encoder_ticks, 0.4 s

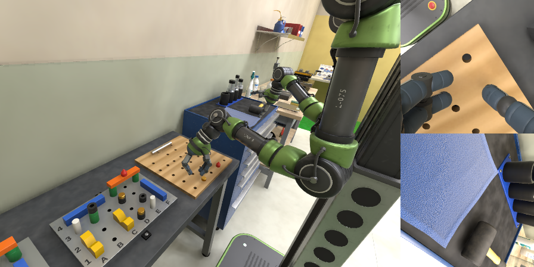R joints 30 -20 136 0 -108 0, 382 -395 1094, 65 -37 -67, 58 -34 74, 126, tips 0 -75 146, 12 74 147, -12 74 147. L joints -15 -16 111 -37 -79 -113, 390 204 944, -1 1 -100, 65 76 0, 28, tips 0 23 145, 12 -22 146, -12 -22 147. Torso joints 802. Base. Camera 80 728 1439, 45 -76 -47, -82 -56 11
2394,1816,3600,2052,820,2043,126,0,-75,146,12,74,147,-12,74,147,1873,1863,3316,1629,1151,760,28,0,23,145,12,-22,146,-12,-22,147,802,0,0,2048

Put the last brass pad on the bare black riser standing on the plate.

2394,1816,3600,2052,820,2043,126,0,-75,146,12,74,147,-12,74,147,1771,1840,3284,1665,1273,691,27,0,23,145,12,-22,146,-12,-22,147,802,0,0,2048
